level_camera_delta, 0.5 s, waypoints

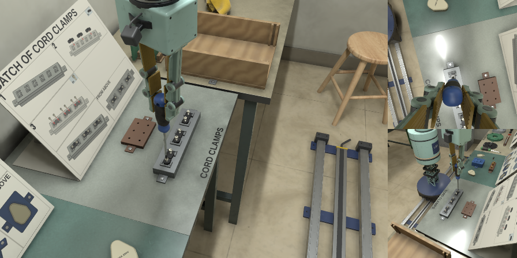R -63 509 574, 0 100 0, -79 0 62, 32. Camera 726, 0 71 70, 100 0 0

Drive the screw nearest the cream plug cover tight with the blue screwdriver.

R500508499500521500468
